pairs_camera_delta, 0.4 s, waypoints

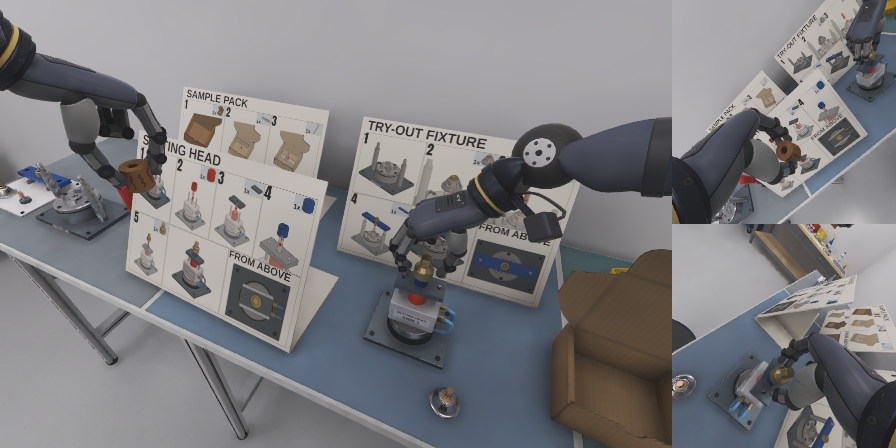R 136 68 503, 0 77 64, -98 -14 17, 36, tips 15 21 124, 24 72 125, 7 72 125, -10 41 62, -22 40 56. L -243 -66 395, 0 77 64, -56 53 -64, 25, tips 16 -26 124, 24 -66 125, 7 -66 125, -10 -43 56, -22 -42 51. Base. Camera 533, 0 -77 -64

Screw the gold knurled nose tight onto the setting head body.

R: position x=+0 y=+0 z=+0 rotation rx=+0.2 ry=-34.5 rz=-28.8 thumb thumb_x=+0 thumb_y=+0 thumb_z=+0 index index_x=+0 index_y=+0 index_z=+0 middle middle_x=+0 middle_y=-1 middle_z=+0 ring ring_x=+0 ring_y=+0 ring_z=+3 little little_x=+1 little_y=-1 little_z=+3 | L: position x=+1 y=+0 z=+0 grip=-15 thumb thumb_x=+1 thumb_y=-13 thumb_z=-3 index index_x=-1 index_y=+7 index_z=-2 middle middle_x=+0 middle_y=+5 middle_z=-2 ring ring_x=+0 ring_y=+0 ring_z=+0 little little_x=+0 little_y=+0 little_z=+0 | base forward=+0 left=+0 turn_left=+0.0
